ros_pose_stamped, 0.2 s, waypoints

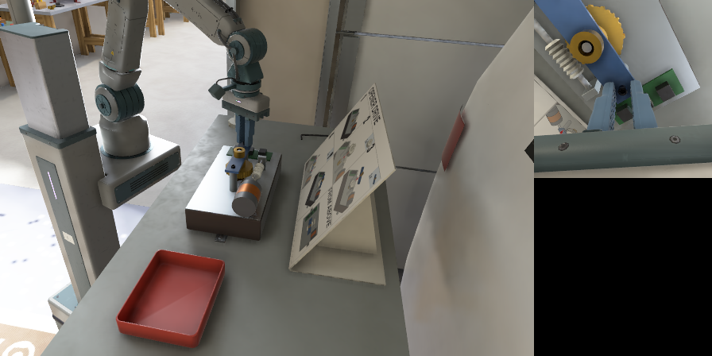R 53 -462 137, 0 1 -100, 16 99 1, 16. Base. Camera -649 -911 573, 73 40 -55, 50 -86 5
pose: {position: {x: 0.0528, y: -0.4621, z: 0.1373}, orientation: {x: -0.078, y: -0.997, z: -0.003, w: 0.002}}
gripper: {position: 0.0156}
base: {forward: 0.0000, left: 0.0000, turn_left: 0.000}

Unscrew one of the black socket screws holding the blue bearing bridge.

pose: {position: {x: 0.0534, y: -0.4629, z: 0.1371}, orientation: {x: -0.546, y: -0.837, z: -0.001, w: 0.005}}
base: {forward: 0.0001, left: 0.0000, turn_left: 0.000}
